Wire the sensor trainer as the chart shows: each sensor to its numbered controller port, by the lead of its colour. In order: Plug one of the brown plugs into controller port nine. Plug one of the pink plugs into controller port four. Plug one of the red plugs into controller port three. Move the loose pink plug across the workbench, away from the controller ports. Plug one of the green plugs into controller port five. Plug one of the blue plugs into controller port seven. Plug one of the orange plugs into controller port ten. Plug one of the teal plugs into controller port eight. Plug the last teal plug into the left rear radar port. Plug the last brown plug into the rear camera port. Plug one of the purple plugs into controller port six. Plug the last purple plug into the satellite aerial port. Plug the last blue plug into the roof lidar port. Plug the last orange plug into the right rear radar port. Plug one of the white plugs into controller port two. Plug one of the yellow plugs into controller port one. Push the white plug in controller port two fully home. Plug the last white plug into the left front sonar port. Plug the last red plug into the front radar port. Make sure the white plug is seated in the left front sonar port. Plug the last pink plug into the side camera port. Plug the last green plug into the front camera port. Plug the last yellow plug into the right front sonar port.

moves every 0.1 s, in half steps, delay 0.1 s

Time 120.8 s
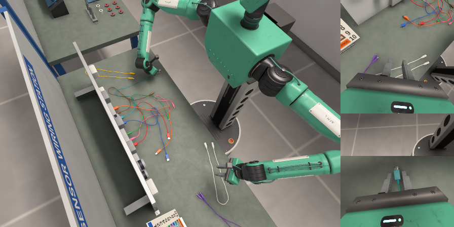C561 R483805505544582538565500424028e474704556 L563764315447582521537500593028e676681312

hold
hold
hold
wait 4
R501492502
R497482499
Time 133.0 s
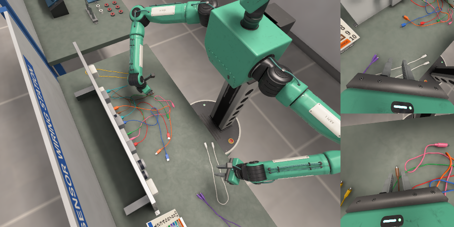C561 R473797455535590525558500418018e460706524 L563764315447582521537500593028e677681313

R507538508500506500500
R507532508498504501500
R504518505
R503508503
hold
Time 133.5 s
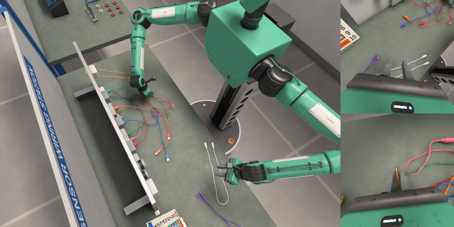C561 R474804456535591523555500416018e461709524 L563764315447582521537500593028e677681313

hold
R501500502500500500482
hold
hold
hold
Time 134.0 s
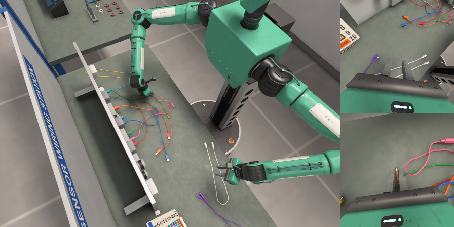C561 R474804456536591523555500416011e461709524 L563764315447582521537500593028e677681313

hold
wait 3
R499490503
R496482501e495486497
R495470497500506500500
R494462496500514500500
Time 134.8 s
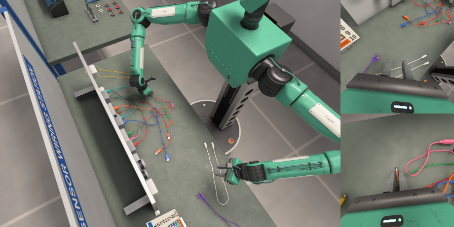C561 R473800456536591522552500415011e460707525 L563764315447582521537500593028e677681313

R494464496500528500500
R496472499500542500500
R498484501500556500500
R499494503500566500500e515496544
R501498502499570498500
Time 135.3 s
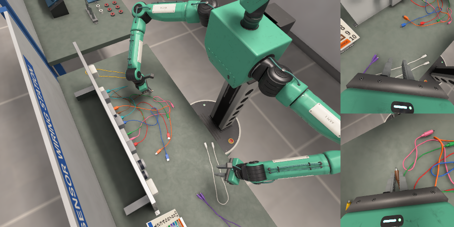C561 R472795455542591503506500400011e463704534 L563764315447582521537500593028e677681313

R501498502499572498500
R501498502500572500500
R501498502500572500500e521490550
R501500502498572501500
R498496501498572501500
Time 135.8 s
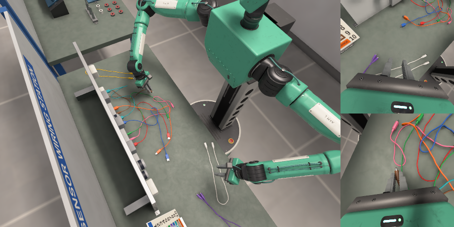C561 R472795455536591477446500416011e469703548 L563764315447582521537500593028e677681313

R489490506500572500500
R477480512500574500500
R455464517500574500500e523470545
R437452525499572498500e523462543
R420440531500572500500
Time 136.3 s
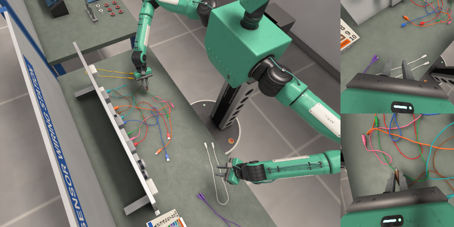C561 R460786460510590459403500477011e476697561 L563764315447582521537500593028e676681312

R410434534500572500500
R406430535500572500500
R406430535500572500500
R406430534500572500500
R408432533501572502500
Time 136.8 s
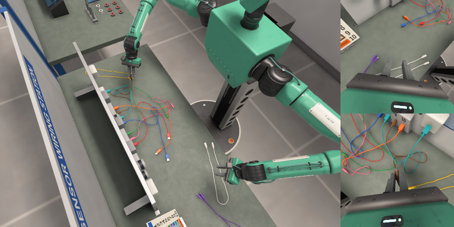C561 R434767469482590461410501544011e482689569 L563764315447582521537500593028e676681312

R408432533501572502500
R410436532500570500500
R412446521500558500500
R418462508500546500500e470498468
R429480494501530502500e466500461
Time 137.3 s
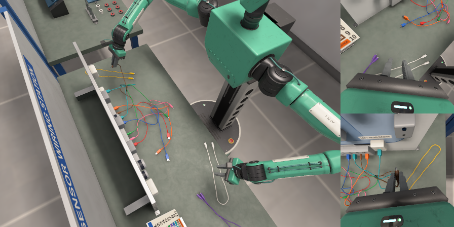C561 R412754475465590475444501583011e478687566 L563764315447582521537500593028e676681312

R439494482503516501500e464506455
R453502480e470508460
R464504480
R477502489
R490498495
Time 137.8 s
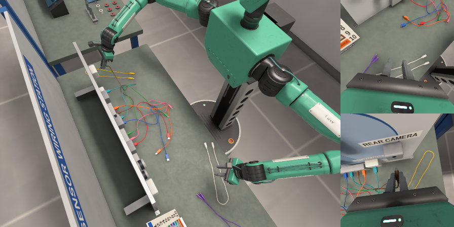C561 R399754470463591479450500587011e471689557 L563764315447582521537500593028e676680312

R497496499
R500498500
hold
hold
hold
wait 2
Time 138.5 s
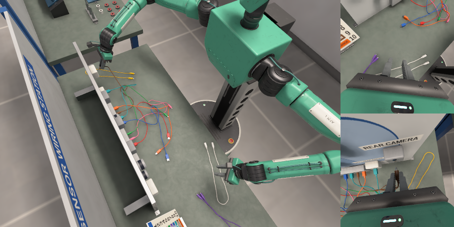C561 R399754469463590479450500586011e471689556 L563764315447582521537500593028e676680312

hold
hold
hold
hold
hold
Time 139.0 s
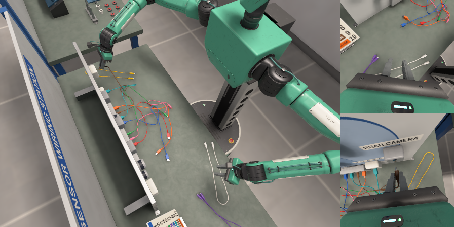C561 R399754469463590479450500586011e471689556 L563764315447582521537500593028e676680312

hold
hold
R495496497
R487496494
R483496493
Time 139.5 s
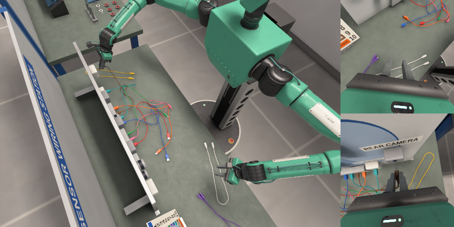C561 R397754469463591479450500586011e470689555 L563764315447582521537500593028e676680312

R483496493
R487496494
R490498495
hold
hold
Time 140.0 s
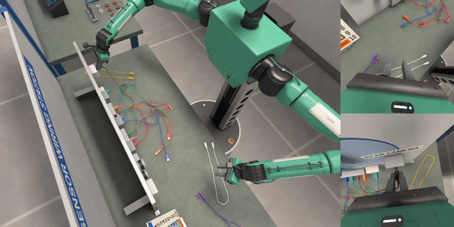C561 R394754467464591479450500587011e468690552 L563764315447582521537500593028e676680312

R497498499499500503500
hold
hold
R490498495
R485498492
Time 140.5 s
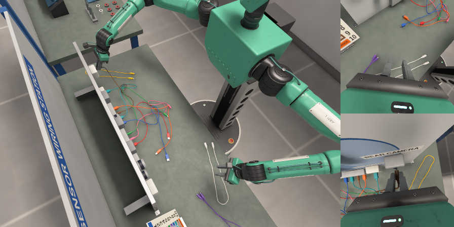C561 R394754467464591479450500587011e468690552 L563764315447582521537500593028e676680312

R482498489
R479498488
hold
hold
R495496497
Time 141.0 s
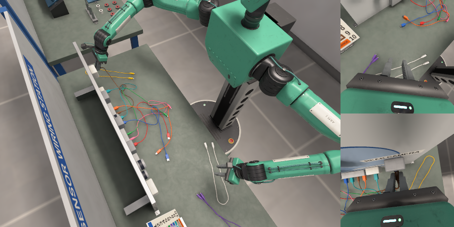C561 R392754466465591480450500587011e467690550 L563764315447582521537500593028e676680312

R503496501
R503496503
hold
hold
R502496499 L499508492500504500500
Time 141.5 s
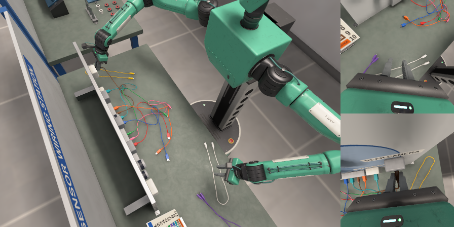C561 R392754466463590479450500587011e468690551 L563764315447582521537500593028e676681312

R499496498498500501513 L493522479500508500497
L485542463500518500500
R500494500 L480560446500530500500
R505488503 L475576430498546501500
R513478506 L472584423498556501500
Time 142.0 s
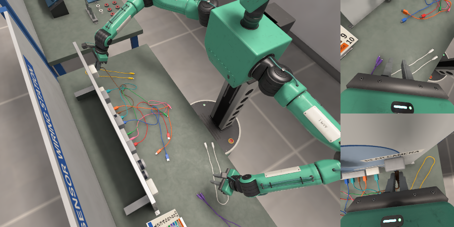C561 R392753466463590478450500587012e468690552 L558777303454582534558499581025e659681301

R531466517501498502500 L472578429498556501500e362524447
R553464531501496502500 L476566441498550501500
R575472542499486503500 L485546461498538501500
R594486547497474503500e556476574 L490526476498524501500
R606508547495460504500 L496510489
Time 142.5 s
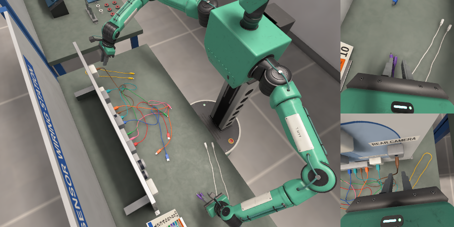C561 R411746475464589472438499578024e478685566 L552794288471582550586500551025e632687293

R612524545491446505503 L499500496498502501500
R616538544491440505500
R616542544491438505500
R617544541491440503500
R615544540491448503500 L503500501
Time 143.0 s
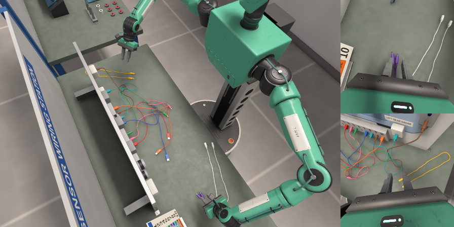C561 R443757486481584450406500535027e500680585 L552794288471582550586500550025e631688292

R603538537492460503500
R589532533494470500500
R565524523496482499500
R540516514497490499500
R520508508
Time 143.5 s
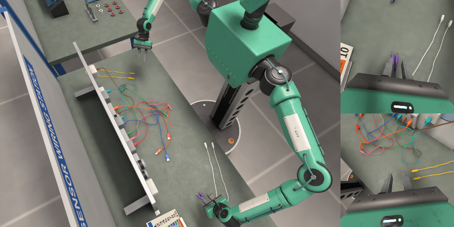C561 R461764492491582443401500515027e511674590 L552794288471582550586500551025e631688292

hold
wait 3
L502498499
L501498497
hold
hold
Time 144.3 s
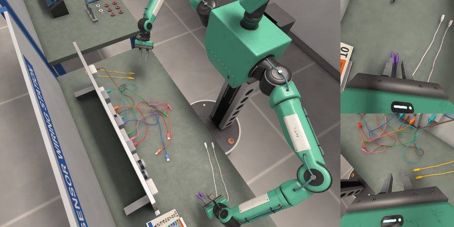C561 R461764492492582443401500515027e511674591 L552794288471582550586500551025e631688292

hold
L499500503500492500500
L494500502500484500500e514506504
L490502501500474500500
L488504502500466500500
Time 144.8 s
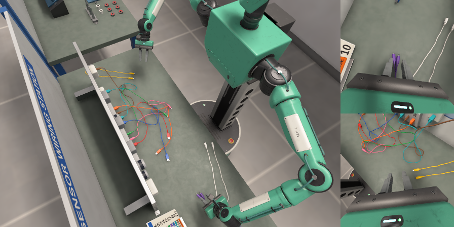C561 R461764492492582443401500515027e511674591 L550795288464582545578500563025e633689293

L488502502500468500500
L491500503500478500500
L495498504500490500500
hold
L502498499
